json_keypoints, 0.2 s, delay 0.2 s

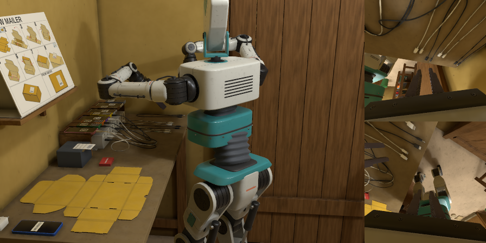R 313 -87 187, -32 17 -93, -49 -87 1, 27. L 467 -6 140, -21 -59 -78, 94 -33 -1, 25. Base. Camera -1157 1201 703, 73 -61 -31, -64 -77 -2
{"right": {"points": [351.0, -107.1, 298.9, 324.0, -66.3, 186.9, 301.2, -107.1, 187.3]}, "left": {"points": [493.2, 64.7, 232.9, 488.5, -13.9, 139.7, 446.4, 1.0, 139.9]}, "base": [0.0, 0.0, 0.000]}

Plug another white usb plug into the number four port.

{"right": {"points": [383.6, -87.4, 297.7, 339.9, -67.8, 185.2, 344.3, -114.3, 185.1]}, "left": {"points": [507.1, 47.3, 178.6, 461.0, -18.6, 86.8, 432.9, 16.1, 86.8]}}
